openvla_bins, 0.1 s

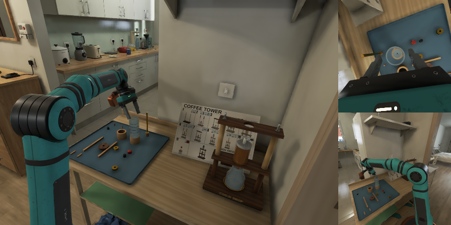R -205 10 1041, 33 92 22, -50 37 -78, 73. Base. Camera 676, 4 -90 -44

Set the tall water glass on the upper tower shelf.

128 130 129 128 128 128 170 128 128 128
